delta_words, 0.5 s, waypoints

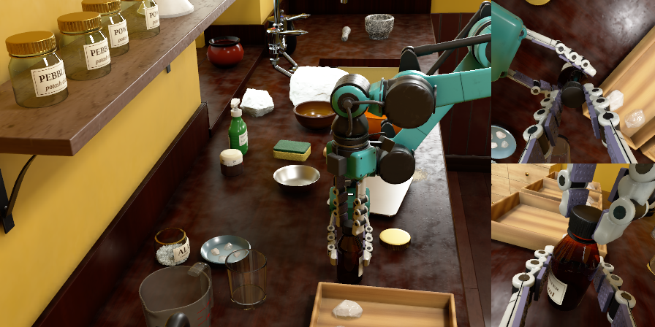R 166 728 1056, -12 34 -93, -99 0 13, 49. L 166 650 1060, 1 100 -1, 61 -1 -79, 29. Camera 789, -3 44 90, 100 6 0

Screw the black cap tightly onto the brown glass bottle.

R away 1 ccw 1 open 25 L left 1 tipaway 0 open 23
